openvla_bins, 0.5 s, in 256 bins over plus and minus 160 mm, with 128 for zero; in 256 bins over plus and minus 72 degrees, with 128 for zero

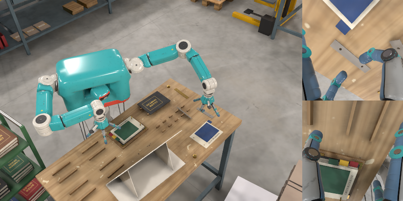R -278 192 1797, 5 71 70, -27 -67 70, 126, tips 0 -73 123, 93 0 111, 0 72 124, -96 0 109. L 351 55 1952, 3 71 70, -71 51 -48, 33, tips 0 24 112, 96 0 109, 0 -23 111, -96 0 109. Base. Camera 1494, -4 -71 -71

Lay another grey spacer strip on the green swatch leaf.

128 127 128 128 128 128 255 128 128 128 128 128 128 128 128 128 128 128 128 131 144 170 128 126 125 68 128 128 128 128 128 128 128 128 128 128 128 128 128 128 128
